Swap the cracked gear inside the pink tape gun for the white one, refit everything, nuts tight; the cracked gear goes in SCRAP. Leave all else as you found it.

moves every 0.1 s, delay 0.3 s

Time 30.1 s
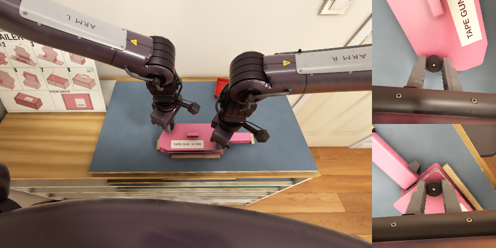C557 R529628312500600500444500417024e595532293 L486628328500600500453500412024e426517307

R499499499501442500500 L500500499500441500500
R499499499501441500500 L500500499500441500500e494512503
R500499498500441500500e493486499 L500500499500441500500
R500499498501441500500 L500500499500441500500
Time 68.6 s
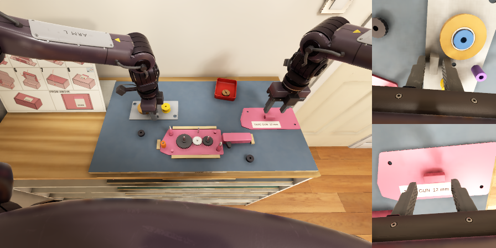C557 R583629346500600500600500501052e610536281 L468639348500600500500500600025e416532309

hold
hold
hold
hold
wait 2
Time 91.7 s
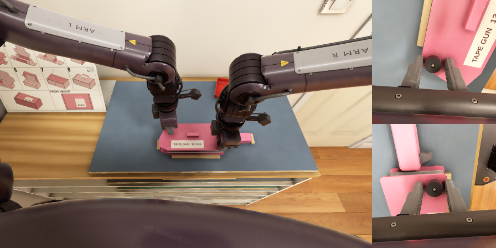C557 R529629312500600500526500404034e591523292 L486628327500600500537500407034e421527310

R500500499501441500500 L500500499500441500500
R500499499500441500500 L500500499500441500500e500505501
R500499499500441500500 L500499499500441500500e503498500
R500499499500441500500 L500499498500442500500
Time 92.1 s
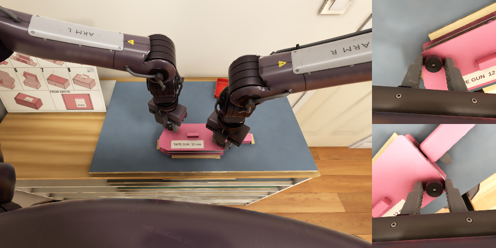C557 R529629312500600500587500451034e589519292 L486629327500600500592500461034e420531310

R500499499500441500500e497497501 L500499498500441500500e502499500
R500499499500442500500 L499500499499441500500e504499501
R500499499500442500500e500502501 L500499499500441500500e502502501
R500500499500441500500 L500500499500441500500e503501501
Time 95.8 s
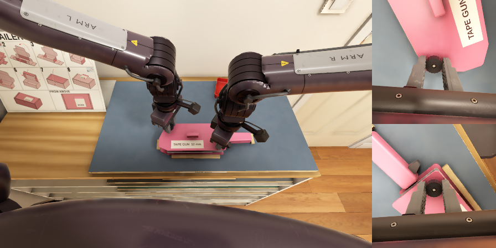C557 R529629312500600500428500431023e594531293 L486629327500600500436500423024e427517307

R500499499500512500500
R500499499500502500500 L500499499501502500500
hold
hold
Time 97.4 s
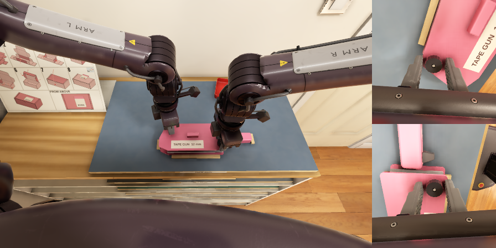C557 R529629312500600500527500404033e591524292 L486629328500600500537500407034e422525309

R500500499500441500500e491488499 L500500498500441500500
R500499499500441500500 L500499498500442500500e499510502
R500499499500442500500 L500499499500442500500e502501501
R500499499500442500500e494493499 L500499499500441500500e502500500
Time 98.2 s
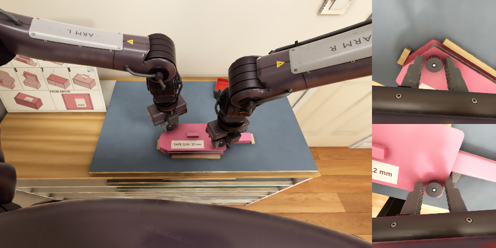C557 R529628312500600500588500547033e585514291 L486628327500600500582500557034e419532310

R500499499500441500500e500500500 L499499499500441500500e502500501
R500499499500441500500 L500499498500441500500e502502501
R500500498500445500479e502505501 L500500498499445500479e502499501
R500499499500466500500 L500499499500466500500
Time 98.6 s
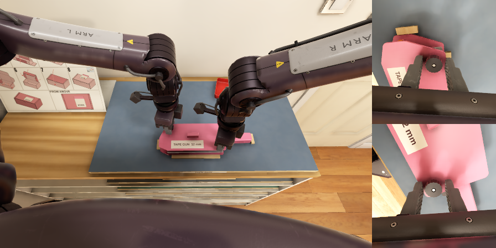C557 R529629312500600500518500598033e584513290 L486628328500600500507500600034e419532310

R501500499500488500500
L500500499500498500500
L500500499
hold
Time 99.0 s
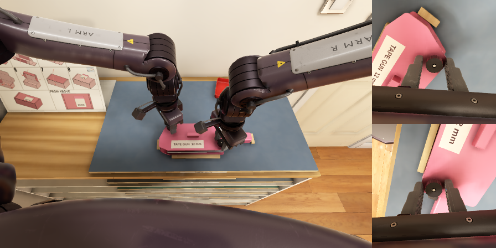C557 R529628312500600500455500589024e585514291 L486628327500600500446500584033e419531310

R500499499500505500500 L500500499500505500500
R500499499500525500500 L500500499500525500500
R500499499500547500500 L500500499500547500500e504490499
R500499499500557500500 L500500499500557500500
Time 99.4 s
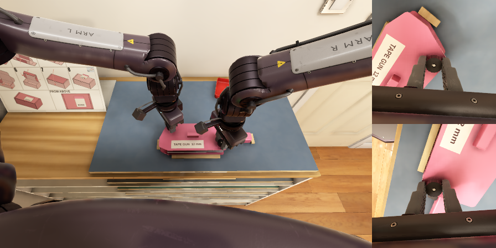C557 R529628312500600500456500590024e585514291 L486628328500600500446500584023e420531310

R500499499500559500500 L500500499500559500500
R500499499500559500500 L500500499500559500500e508489499
R500499499501559500500 L500500499500559500500
R500499499501559500500e505511502 L500500499500559500500e508487498
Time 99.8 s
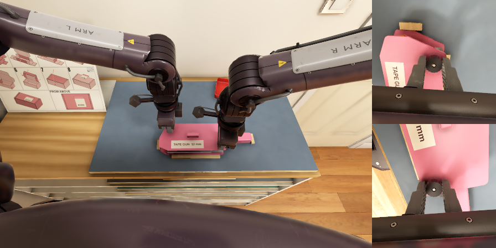C557 R529628312500600500524500597024e588518292 L486628328500600500513500599023e421528310

R500499499500559500500 L500500499500559500500
R500499499500559500500 L500500499500559500500
R500499499501559500500e504511501 L500500499500559500500e510487497
R500499499501558500500 L500500499500559500500e505494499
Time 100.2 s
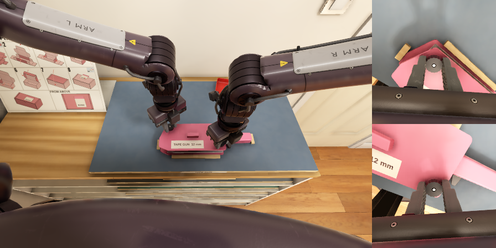C557 R529629312500600500595500531024e592526293 L486629328500600500591500541023e424521309

R500499499500559500500 L500500499500559500500
R500499499500559500500 L500500499500559500500e500502501
R500499499500559500500e499502501 L500500499500559500500
R500499499500559500500e499497500 L500500499500559500500e500502501
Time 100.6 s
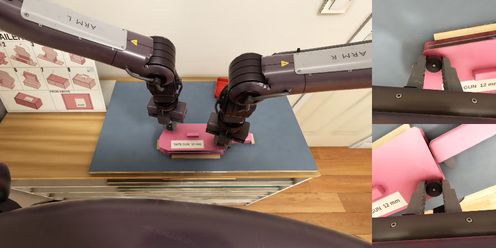C557 R529629312500600500584500445024e594530293 L486628328500600500589500454023e426517308

R500499499500559500500 L500500499500559500500
R500499499500559500500e500500500 L500500499500558500500e499503502
R500499499500559500500e498496500 L500500499500559499500e498503502
R500499499500559500500 L500500499500559499500e499503501
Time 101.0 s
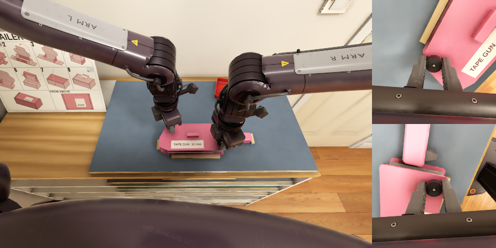C557 R529628312500600500521500402024e594531293 L486628328500600500531500405023e426517308

R499499499501559500500e500498500 L500499499501559500500
R500499499501559500500e499497500 L500499499501559500500
R500499499500555500510 L500499499500555500510
R500499499500534500500 L500500499500534500500
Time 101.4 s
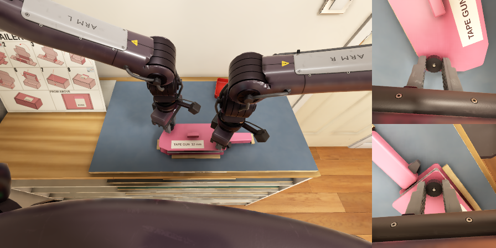C557 R529629312500600500436500423024e595532293 L486628328500600500445500416023e426518308

R500499499501512500500
hold
R499499499 L500499499500500499500
hold
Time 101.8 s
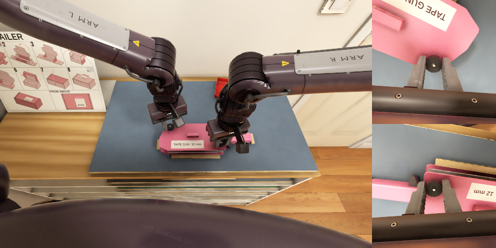C557 R529629312500600500403500476025e595533293 L486628327500600500406500466023e429513306

hold
hold
R500499499500475500500e497494500 L500500499500475501500
R500499499500450500500 L500500499500450501500
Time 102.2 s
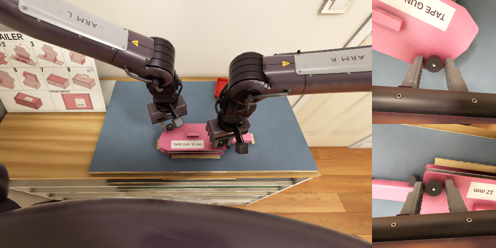C557 R529628312500600501403500477034e595533293 L486628327501600500406500466033e429513306

R500500499500442500500e495489500 L499499498500442500500
R500500499500442500500 L499499499500442500500
R500499499500441499500 L500500499500442500500
R500499498500441499500e493489500 L500500499500441500500
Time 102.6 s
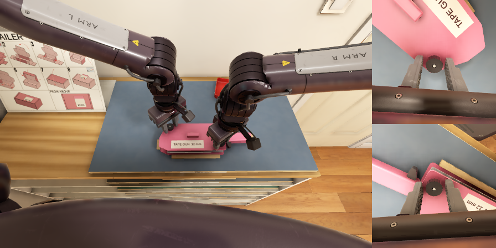C557 R529629312500600500432500426034e594529293 L486629327500600500441500419033e426518308

R499499499500441500500 L500499499501441500500
R500500499500442500500e493488499 L500499499501442500500
R500500499500442500500 L500499499500442500500
R500499499500441500500 L500500499500441500500e498512503
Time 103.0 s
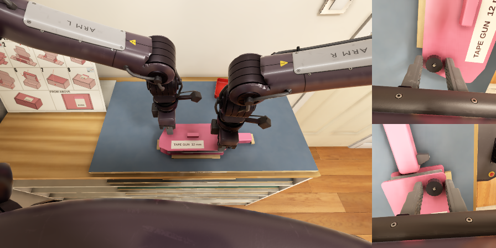C557 R529628312500600500515500401034e591524292 L486629327500600500526500403033e422524309

R500499499500441500500 L500500499500441500500
R501499499500442500500e491487498 L500499499500442500500
R500499499500441500500 L500499498500442500500
R500499499501441500500 L500499498500441500500e501503501
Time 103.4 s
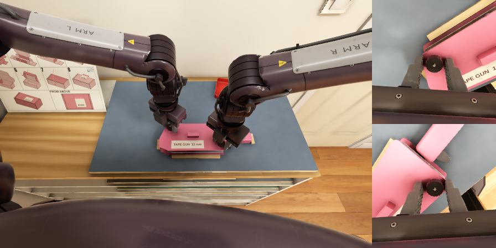C557 R529629312500600500580500441034e589520292 L486629328500600500586500450033e421528310

R500500499500441500500e496495500 L500500499500441500500e503497500
R500499499500442500500 L501499499500442500500
R500499499500442500500e499500500 L501499499500442500500e502500501
R500499499500441500500e501502501 L500500499500441500500e502499500
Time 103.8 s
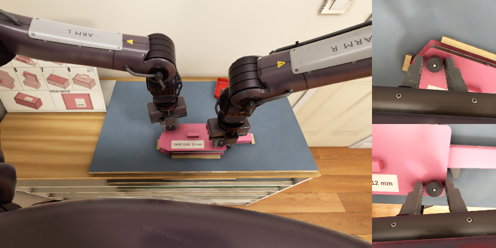C557 R529628312500600501597499526034e586515291 L486628327500600500593500536033e419532310

R500500499500442500500e501502501 L500500499500441500500e501500501
R500500499500446500479e501503501 L499499499500445500479e502499501
R500500499500466500500 L500499499500466500500
R500499499500488500500
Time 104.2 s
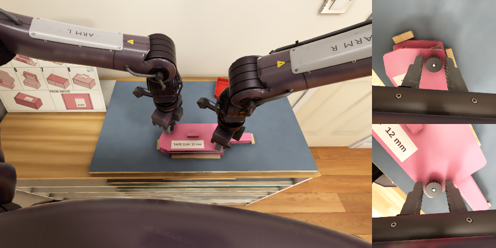C557 R529628312500600500541500591034e585514291 L486629327500600500531500595033e419532310

hold
L500499499500500500500
hold
R500499499500504500500 L500499499500504500500
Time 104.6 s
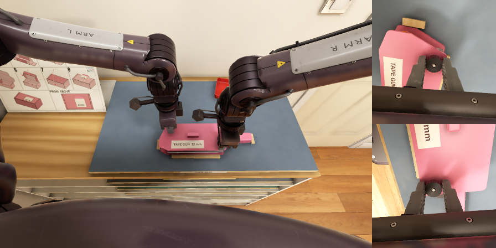C557 R529629312500600500501500600024e585514291 L486629327500600500490500600024e419532310

R500499499500525500500 L500499499500525500500
R500499499500547500500 L500499499500547500500e505489499
R500499499500557500500 L500499499500557500500
R500499499501558500500 L500499499500558500500
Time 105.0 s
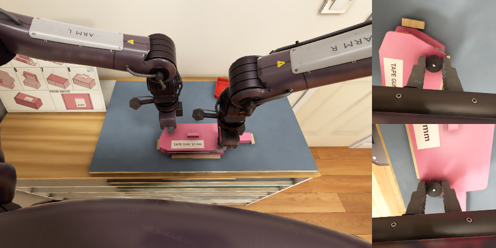C557 R529629312500600500508500600023e585514291 L486629327500600500497500600024e419532310

R500499499500558500500e506512502 L500499498500558500500e507488499
R500499499500559500500 L500499498500559500500
R500499499501559500500 L500499498500559500500
R500499499500558500500e505511502 L500499498500559500500e509486498
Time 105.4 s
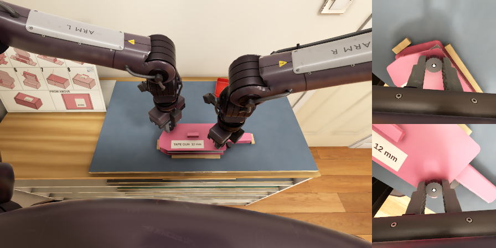C557 R529629312500600500580500560023e589520292 L486629327500600500573500568024e421527310

R500499499500559500500 L500499498500559500500
R499499499500559500500 L500499498501558500500
R499499499500559500500e503511501 L500499499501558500500e505495499
R499499499500559500500 L500499499500559500500
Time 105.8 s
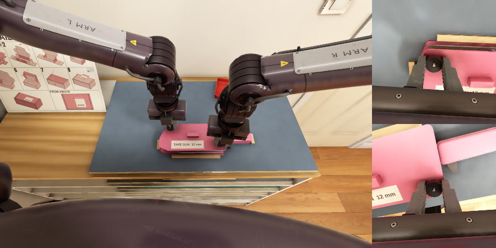C557 R529629312500600500597500475023e592525292 L486629327500600500599500485024e424522308

R499499499500558500500 L500499499500559500500e501502501
R499499499500558500500e500502501 L500499499500559500500
R499499499500559500500e498497500 L500499499500559500500e500503502
R499499499501559500500 L500499499500559500500
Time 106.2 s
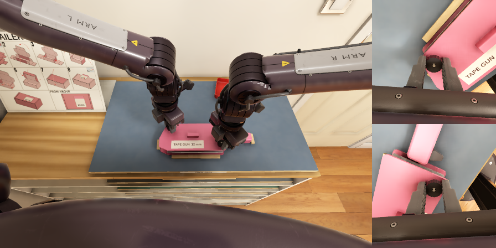C557 R529629312500600500531500405023e594531293 L486629327500600500541500409024e426518308

R499499499500559500500e500503501 L500499499500559500500e500502501
R499499500500559500500e498498501 L500499498500559500500
R500499500500560500500e501500500 L500499497500559500500
R500499500501557500500 L500499498500555500500
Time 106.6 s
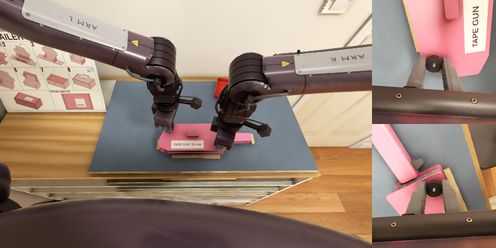C557 R529629312500600500455500411024e595532293 L486629328500600500465500406024e427518308

R501499499501536500500 L500499498500536500500
R501499499500513500500 L499499498500514500500
hold
hold
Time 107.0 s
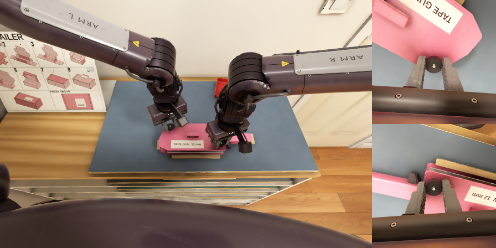C557 R529629312500600500404500471024e595533293 L486629328500600500408500460025e428515307

R501499500500501500510 L499499499500501500510
hold
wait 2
R500499499500501500500 L500499499
hold
